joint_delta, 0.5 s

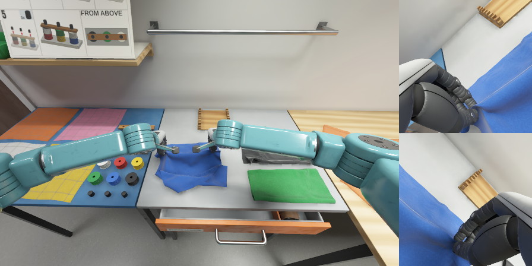R joints 81 24 -88 98 34 -75 77, 564 -52 815, 2 0 -100, 100 7 2, 0, tips 16 43 123, 21 55 125, 5 53 123. L joints 73 37 -80 109 30 -80 77, 549 143 816, 2 0 -100, -100 -7 -2, 0, tips 16 -42 122, 21 -57 125, 4 -57 124. Torso joints 236. Base. Head 0 45. Camera 179 0 1293, 71 0 -71, 0 -100 0

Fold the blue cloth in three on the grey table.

R536513510540535462508501t501510496i499492497m500499499 L537506512526541474487500t500491496i499508497m500502499 B500500500 E500500
